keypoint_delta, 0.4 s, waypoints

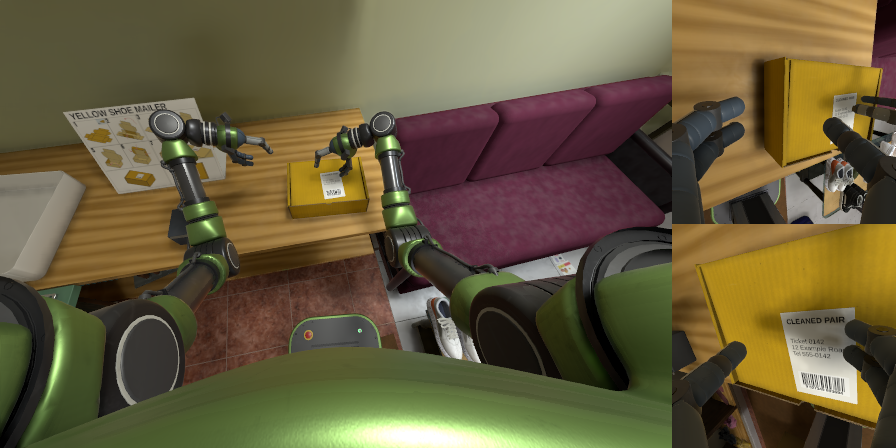R -27 631 544, -47 88 2, 88 47 7, 81, tips 0 -41 145, 12 57 146, -12 58 146. L -249 558 530, 44 85 29, 88 -47 3, 66, tips 0 42 146, 12 -40 147, -12 -41 147. Base. Camera 775, 0 89 45, 100 0 0

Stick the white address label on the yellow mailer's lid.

R581446478510504501485492499t500498500i500484501m500484501 L500499499505498500497503499t500500500i500500500m500500500 B500500500
